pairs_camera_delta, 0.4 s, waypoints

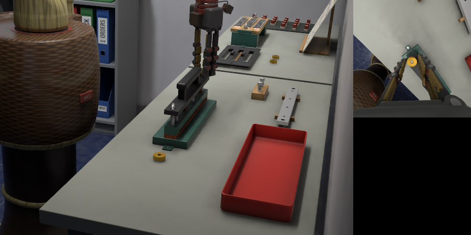R 77 -145 1623, -4 93 36, 63 30 -71, 37. Base. Camera 574, 5 -93 -36

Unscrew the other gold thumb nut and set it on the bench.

position x=+0 y=-1 z=+1 rotation rx=-1.5 ry=+34.5 rz=+13.3 grip=-16 | base forward=+0 left=+0 turn_left=+0.0
